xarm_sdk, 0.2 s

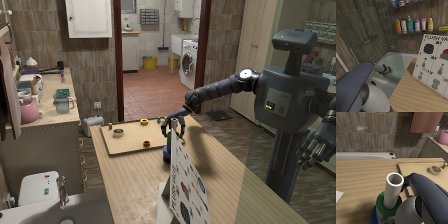R 594 -211 132, 32 35 -88, 73 -68 0, 55, tips 16 11 124, 24 81 125, 6 81 125, -10 42 56, -22 41 51. L 529 341 291, 41 -26 -88, -83 -51 -23, 96, tips 15 13 123, 24 -105 124, 6 -106 125, -10 -40 66, -21 -39 59. Base. Camera 1275 635 727, -55 -73 -40, -81 59 4
right.set_servo_cartesian([594.2, -211.3, 131.6, -179.8, -28.2, 47.1])
right.set_gripper_position(485)
right.move_thumb(15.5, 11.1, 124.5)
right.move_index(24.2, 80.9, 125.4)
right.move_middle(6.2, 80.7, 125.1)
right.move_ring(-9.8, 42.4, 56.1)
right.move_little(-21.9, 41.4, 50.8)
left.set_servo_cartesian([529.4, 341.2, 291.0, -165.1, -25.0, -64.9])
left.set_gripper_position(850)
left.move_thumb(15.0, 12.5, 122.8)
left.move_index(24.1, -105.5, 124.4)
left.move_middle(6.3, -106.1, 125.4)
left.move_ring(-9.7, -40.4, 65.9)
left.move_little(-21.1, -39.3, 59.2)
base.move(0.0, 0.0, 0.0)

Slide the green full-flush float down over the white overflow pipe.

right.set_servo_cartesian([594.2, -211.3, 132.2, -179.8, -28.2, 47.1])
right.set_gripper_position(560)
right.move_thumb(15.5, 7.4, 124.4)
right.move_index(24.2, 84.6, 125.3)
right.move_middle(6.3, 85.3, 125.1)
right.move_ring(-9.8, 41.9, 59.6)
right.move_little(-21.9, 40.9, 53.8)
left.set_servo_cartesian([529.3, 341.2, 291.1, -165.1, -25.0, -64.9])
left.move_thumb(15.0, 12.7, 123.2)
left.move_index(24.0, -105.4, 124.9)
left.move_ring(-9.8, -40.6, 65.1)
left.move_little(-20.8, -39.4, 59.3)
